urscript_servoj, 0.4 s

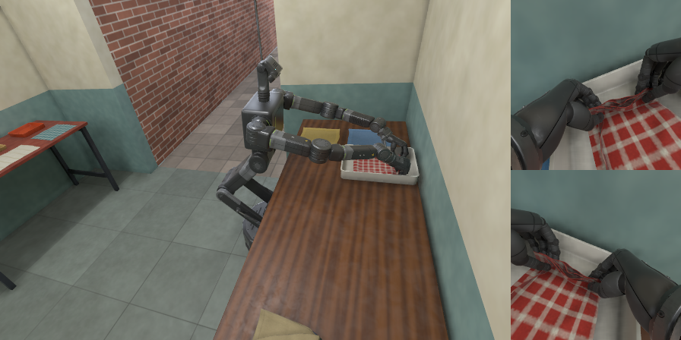R joints 83 9 -91 35 82 -32 36, 748 -48 34, 8 38 -92, 100 0 9, 1, tips 15 35 126, 22 51 126, 1 51 127, -12 44 120, -27 49 110. L joints 76 10 -72 38 65 -36 33, 750 61 34, 11 -37 -92, -99 0 -12, 9, tips 15 -35 124, 21 -59 125, 4 -59 125, -12 -59 121, -28 -60 109. Torso joints 251. Base. Camera 499 -1375 986, -32 75 -58, 94 31 -13
servoj([1.4412, 0.1495, -1.5835, 0.6103, 1.4243, -0.5598, 0.6253]) # right
rq_move(253) # right
set_thumb([0.015, 0.035, 0.126]) # right
set_index([0.022, 0.051, 0.126]) # right
set_middle([0.001, 0.051, 0.127]) # right
set_ring([-0.012, 0.044, 0.120]) # right
set_little([-0.027, 0.049, 0.110]) # right
servoj([1.3336, 0.1763, -1.2538, 0.6580, 1.1312, -0.6314, 0.5806]) # left
rq_move(230) # left
set_thumb([0.015, -0.035, 0.124]) # left
set_index([0.021, -0.059, 0.125]) # left
set_middle([0.004, -0.059, 0.125]) # left
set_ring([-0.012, -0.059, 0.121]) # left
set_little([-0.028, -0.060, 0.109]) # left
set_torso([0.251])
set_base([0.000, 0.000, 0.0000])

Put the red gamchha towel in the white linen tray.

servoj([1.4405, 0.1490, -1.5837, 0.6094, 1.4240, -0.5587, 0.6247]) # right
rq_move(255) # right
set_thumb([0.020, 0.076, 0.106]) # right
set_index([0.018, 0.028, 0.115]) # right
set_middle([0.005, 0.038, 0.120]) # right
set_ring([-0.011, 0.044, 0.119]) # right
servoj([1.3268, 0.1998, -1.2650, 0.7093, 1.0845, -0.6109, 0.6325]) # left
rq_move(183) # left
set_thumb([0.015, -0.026, 0.125]) # left
set_index([0.021, -0.068, 0.125]) # left
set_middle([0.004, -0.068, 0.125]) # left
set_ring([-0.012, -0.068, 0.121]) # left
set_little([-0.028, -0.071, 0.109]) # left
set_base([0.000, 0.000, 0.0001])
